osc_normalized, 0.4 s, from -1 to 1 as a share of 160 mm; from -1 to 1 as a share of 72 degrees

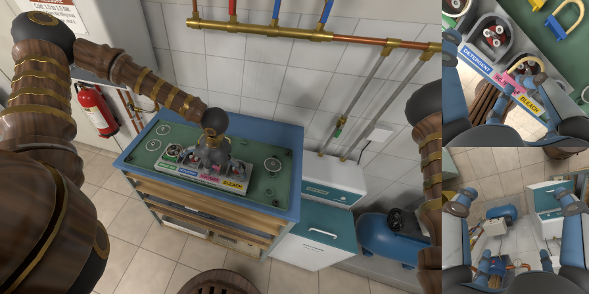R 516 -706 259, 0 0 -100, 84 54 0, 195, tips 0 -110 179, 109 0 179, 0 109 179, -109 0 179. L 524 199 86, 14 11 -98, 99 -1 14, 8, tips 0 13 178, 132 0 167, 0 -14 178, -134 0 166. Base. Camera 112 24 709, 63 21 -75, 32 -95 0

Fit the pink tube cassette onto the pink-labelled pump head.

[-0.003, 0.006, 0.005, 0.000, 0.000, 0.000, -1.00, 0.000, 0.000, 0.000, 0.000, 0.000, 0.000, 0.000, 0.000, 0.000, 0.000, 0.000, 0.000, 0.000, 0.018, -0.066, -0.089, -0.003, 0.000, 1.00, 0.000, 0.000, 0.000, 0.000, 0.000, 0.000, 0.000, 0.000, 0.000, 0.000, 0.000, 0.000, 0.000, 0.001, 0.001]
